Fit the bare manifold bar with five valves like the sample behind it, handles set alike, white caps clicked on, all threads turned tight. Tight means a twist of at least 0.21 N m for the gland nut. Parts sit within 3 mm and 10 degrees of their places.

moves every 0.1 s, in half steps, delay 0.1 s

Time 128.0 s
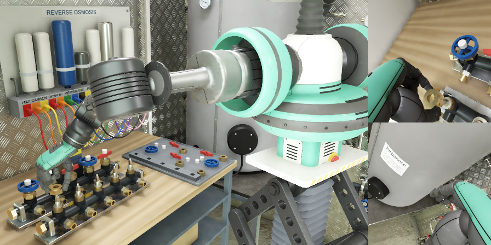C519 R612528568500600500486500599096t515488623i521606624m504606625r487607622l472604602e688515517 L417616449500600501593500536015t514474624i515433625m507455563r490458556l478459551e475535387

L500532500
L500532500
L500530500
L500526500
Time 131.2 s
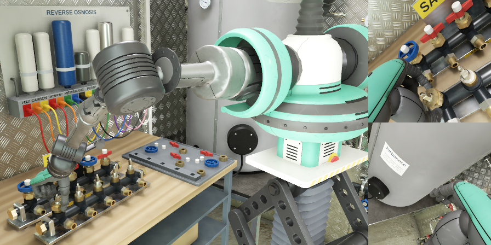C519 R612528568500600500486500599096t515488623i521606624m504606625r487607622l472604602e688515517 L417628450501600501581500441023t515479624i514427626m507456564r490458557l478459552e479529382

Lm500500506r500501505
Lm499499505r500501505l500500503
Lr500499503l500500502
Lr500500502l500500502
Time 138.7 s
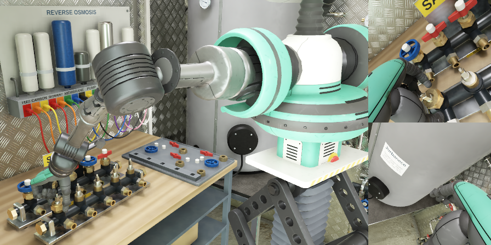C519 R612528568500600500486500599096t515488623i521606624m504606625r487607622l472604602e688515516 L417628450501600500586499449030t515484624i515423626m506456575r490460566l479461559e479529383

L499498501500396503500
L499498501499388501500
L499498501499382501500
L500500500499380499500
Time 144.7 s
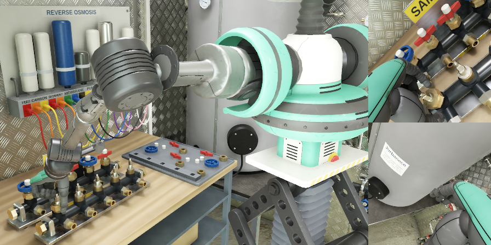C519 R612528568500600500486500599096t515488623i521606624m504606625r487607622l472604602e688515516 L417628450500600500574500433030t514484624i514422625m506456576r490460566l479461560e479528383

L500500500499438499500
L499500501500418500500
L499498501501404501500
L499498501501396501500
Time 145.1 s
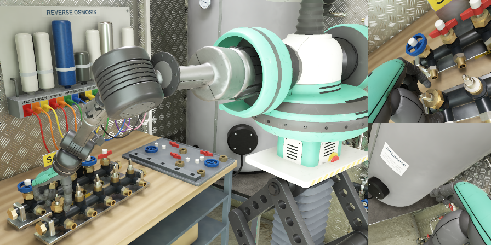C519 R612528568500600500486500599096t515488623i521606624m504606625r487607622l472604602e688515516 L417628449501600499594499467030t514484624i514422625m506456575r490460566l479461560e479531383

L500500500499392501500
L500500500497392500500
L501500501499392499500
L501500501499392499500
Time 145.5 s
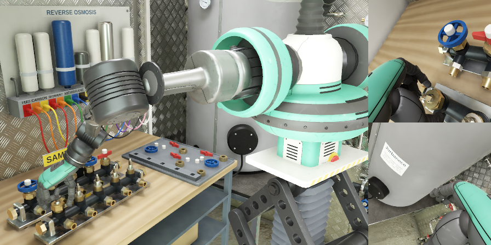C519 R612528568500600500486500599096t515488623i521606624m504606625r487607622l472604602e688515516 L416628449499600501592500539030t514484624i514422625m506456575r490460566l479461560e471537391

L501502501499394499500
L503502503499406499500e471520565
L503500503500420497500
L503498503499448499500
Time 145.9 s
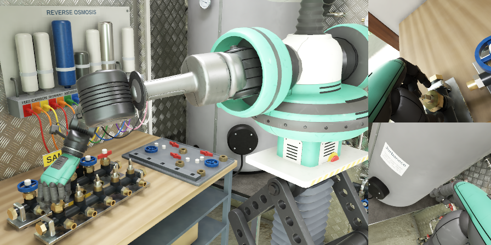C519 R612528568500600500486500599096t515488623i521606624m504606625r487607622l472604602e688515516 L416628449499600500543500590030t514484624i514422625m506456575r490460566l479461560e464543405

hold
Lm499501499
L500502500501500499500
hold
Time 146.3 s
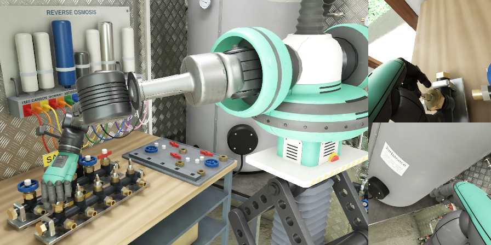C519 R612528568500600500486500599096t515488623i521606624m504606625r487607622l472604602e688515516 L417628449499600499522501598030t514484624i514422625m506456575r490460566l479461560e463544409

hold
L501502501t500499500i500501500
Lt500495500i500504500m501500500
L501502501
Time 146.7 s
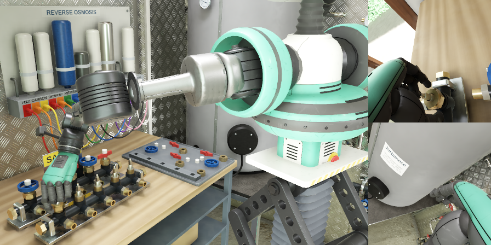C519 R612528568500600500486500599096t515488623i521606624m504606625r487607622l472604602e689515516 L417628450500600500522500598029t515483624i515423625m506457574r490460566l479461560e463544409

L500502500t500496500i500504500
L500502500t500496500i500504500
L500504500i500504500
Lt500497500i500504500
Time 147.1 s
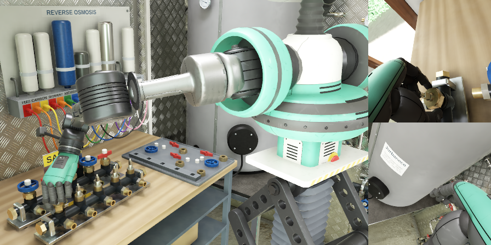C519 R612528568500600500486500599096t515488623i521606624m504606625r487607622l472604602e689515516 L417628450500600500522500598021t515478624i515428625m507457574r490460566l479461560e463544409

Lt500496500i500504500
Li500504500
L500500500500504500500t500496500i500499500
L500500500500528500500t501497499i501504499r500500499
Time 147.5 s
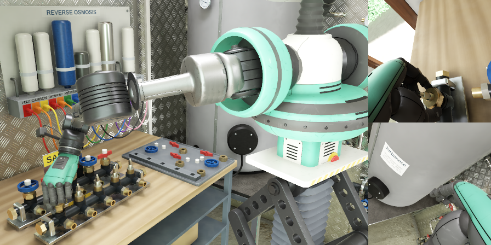C519 R612528568500600500486500599096t515488623i521606624m504606625r487607622l472604602e688515516 L417629450500600500522500598016t515475624i515431625m507457574r490460566l479461560e463544409

L499500499500556500500t501490497i502512497m500500498r500500497l500500498
L499500499500584500500t501483495i502519495m500500497
L499500499500602500500t501482495i503519495m500500497r500500497l501500497
L500500500500610500500t500487497i502512497m500500497r500500497
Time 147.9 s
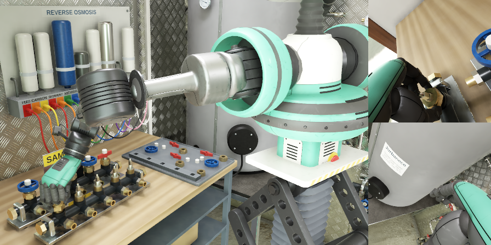C519 R612528568500600500486500599096t515488623i521606624m504606625r487607622l472604602e688515516 L417629450500600500561500579014t516473624i515433625m507457572r490460564l479461558e465542403

L500500500500612500500m500500497r500500497l501499497
L500500500501612499500t500485496i502513496m500500497r500500497
L499500501501610499500t500486497i502513497m500500497r500500497l500500498e547472437
L500500503500608500500t500484496i502515496m500500497r500499497l500500498
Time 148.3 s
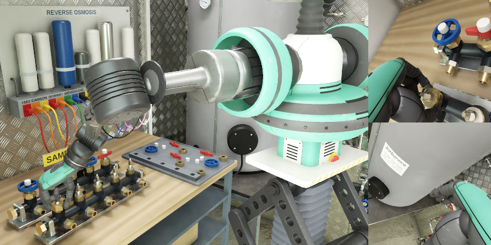C519 R612528568500600500486500599096t515488623i521606624m504606625r487607622l472604602e688515516 L417629449500600500598500522014t516474624i515433625m507456569r490460560l479460555e473536389

L501500501501604499500t500481495i502518495m500500497l500500498
L501500501501588499500t501483495i502516495m500500497l500499498
L499500501503564500500t501482495i503518495r499499498
L499500501501536501500m500499498l500499499
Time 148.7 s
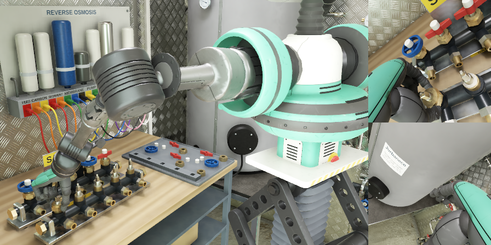C519 R612528568500600500486500599096t515488623i521606624m504606625r487607622l472604602e688515516 L417629450501600499586499448014t515473624i515432625m507456564r490459557l479460552e479531382

Lt501488497i502513497r500499499l500499499
Lt501489497i501510497m500499499r500498499
Lt500493498i500507498
Lt500494499i500506499
Lt500497500i500502500r500501500
L500498500t501500500i501500500
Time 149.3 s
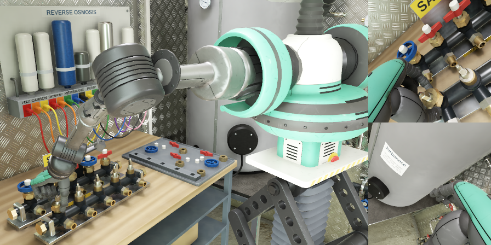C519 R612528568500600500486500599096t515488623i521606624m504606625r487607622l472604602e688515516 L417629450500600500580500440016t515475624i515432625m507455563r490457556l478459551e479530382

Lt501500500i501499500
Lt501501500i501498500
Lt500502500i500498500
Lt500506500i500495500m500501501r500500501l500501501
Lt500508500i499494500m500501505r500501502l501502503
Lt500506500i499495500m500502507r500501506l501502505
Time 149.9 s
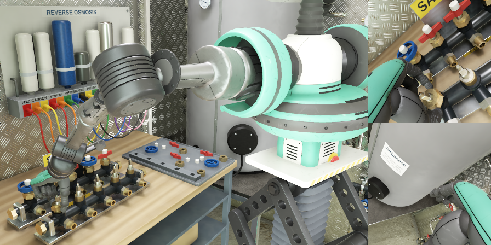C519 R612528568500600500486500599096t515488623i521606624m504606625r487607622l472604602e688515516 L417629450500600500580500440023t515479625i516427625m507456563r490458556l478459551e479530382

Lm500501507r500501504
Lm500499505
Li500499500m499498505r500501505l500500502
Lm499499505
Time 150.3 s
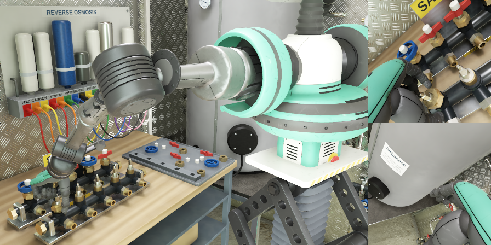C519 R612528568500600500486500599096t515488623i521606624m504606625r487607622l472604602e688515516 L417629450500600500580500440029t515484624i515423625m507456571r490459561l479461556e479530382

Ll500500502
Lm500501501l500500502
L500498500
L500498500500498500500m501500500
L500498500500482500500
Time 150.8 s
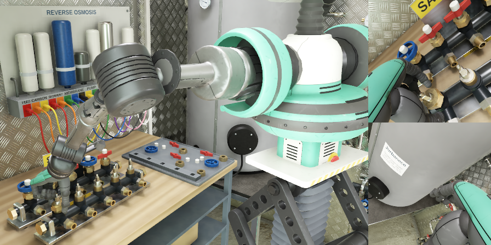C519 R612528568500600500486500599096t515488623i521606624m504606625r487607622l472604602e688515516 L417629450500600500580500440029t515484624i515423625m506457575r490460566l478461559e479530382

L499496501500458500500m500500499
L499496501500428500500
L499498501500404500500
L499498501500390500500
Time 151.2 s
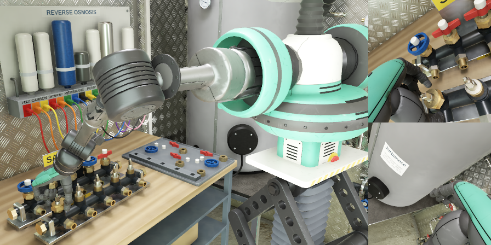C519 R612528568500600500486500599096t515488623i521606624m504606625r487607622l472604602e688515516 L417628450500600500596500472029t515484624i515423625m506457574r490460566l478461559e479532382

L499500501499382501500
L499500501497378500500
L501500501497378500500
L503498500499378499500
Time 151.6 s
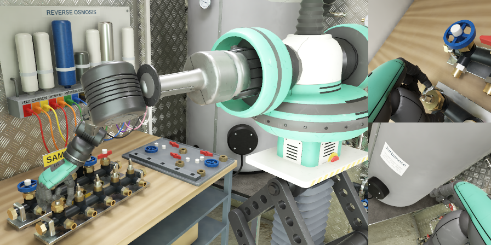C519 R612528568500600500486500599096t515488623i521606624m504606625r487607622l472604602e688515516 L416628450500600501586500551029t515484624i515423625m506457574r490460566l478461559e471538392

L503500500499378499500
L503500503499390499500e470522575
L504500504499406499500
L501498504499438499500
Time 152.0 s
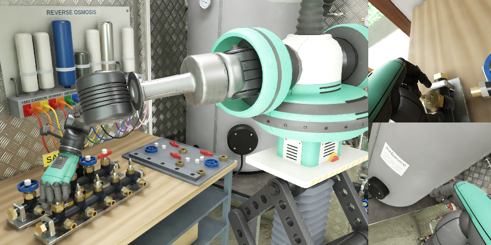C519 R612528568500600500486500599096t515488623i521606624m504606625r487607622l472604602e688515516 L416628449499600500524500597030t515484624i515423625m506456574r490460566l478461559e463544407

L501500501500472497500
L501502501
hold
hold
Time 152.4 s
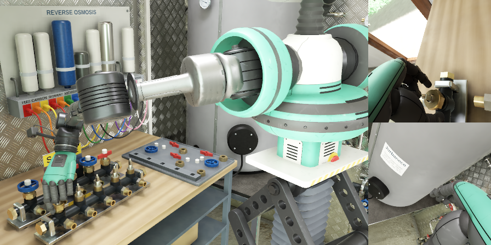C519 R612528568500600500486500599096t515488623i521606624m504606625r487607622l472604602e688515516 L417628449499600500504500600030t515484624i515423625m506456574r490460566l478461559e462545412

hold
hold
L499502501
hold
Lm500500501
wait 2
L500502500t500496500i500504500
L501502499t500495500i500505500
L501504499t500495500i500505500
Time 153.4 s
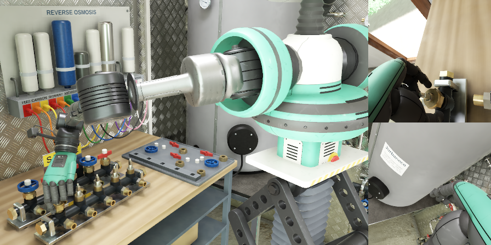C519 R612528568500600500486500599096t515488623i521606624m504606625r487607622l472604602e688515516 L417628450500600500504500600027t515482625i515425625m506456575r490460566l478461559e462545412

Lt500495500i500504500
L500504500t500496500i500504500m500500499
Lt500496500i500504500
Lt500495500i500504500
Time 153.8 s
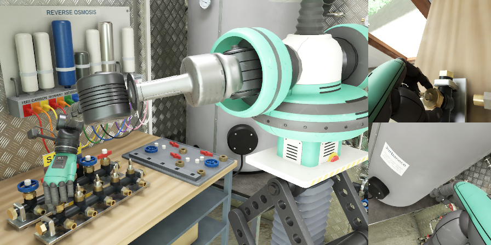C519 R612528568500600500486500599096t515488623i521606624m504606625r487607622l472604602e688515516 L417629449500600500504500600018t515476625i515430625m506456574r490460566l478461559e462545412

Lt500495500i500505500
L500502500t500499500i500501500
L500502500500504500500t501492498i501508498m500500499r500499499
L500502500500530500500t501484495i502515495m500500497r500500497l501499498
L500502500500562500500t501480494i502519494m500500497
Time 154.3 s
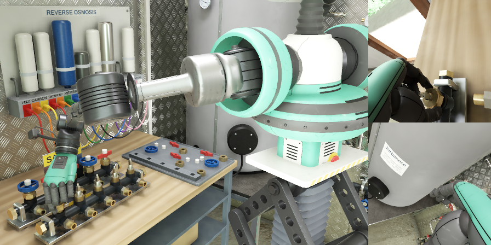C519 R612528568500600500486500599096t515488623i521606624m504606625r487607622l472604602e688515516 L417629450500600500507500600015t516474625i516432625m506456573r490460565l478461559e462545412

L499500499500594500500t500487497i501513497m500500497r500500497l501499497
L499500499500612500500t500487497m500500497r500500497
L499500499500622500500m500500497r500500497l500500498
L500502500500622500500t501484496i503514496m500500497r500500497l500500498
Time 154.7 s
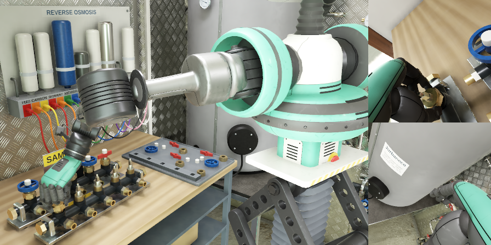C519 R612528568500600500486500599096t515488623i521606624m504606625r487607622l472604602e688515516 L417629450500600500568500574015t516474624i515433625m506456569r490460561l479460556e465542402

L500502500500624500500t501482495i503516495m500500497l500500498
L500502500501622499500t501480494i503518494m500500497r500499497l500499498e549468432
L500500500501614499500m500500497l500499498
L500502500501606499500m500500497l500499498
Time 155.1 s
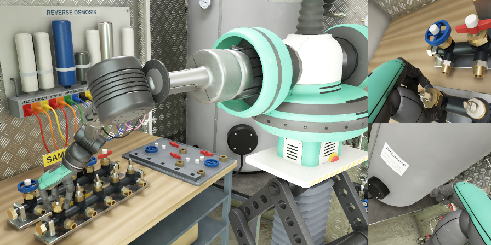C519 R612528568500600500486500599096t515488623i521606624m504606625r487607622l472604602e688515516 L417629449500600499600500497014t516473624i515432625m506456566r491459558l479459553e475535387

L500502500503592500500m500499498r499499499
L500500500503572500500
L499500501501546501500
Lt500482494i503519494r500498499
